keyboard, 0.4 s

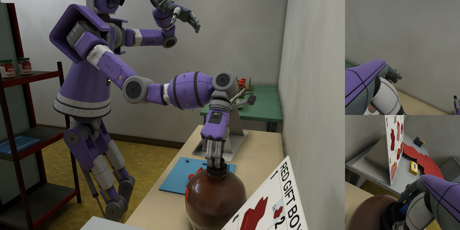R 123 346 661, 0 100 0, -46 0 -89, 34, tips 15 22 124, 24 71 125, 6 71 125, -10 42 56. L 56 -36 1189, 7 63 -78, -98 -11 -18, 96, tips 15 12 123, 21 -106 124, 4 -106 125, -13 -107 122. Base. Camera 572, 0 30 95, 100 1 0

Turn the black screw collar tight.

R> r1 s1 q2 thumb -2 -19 4 index 1 10 2 middle 1 8 3
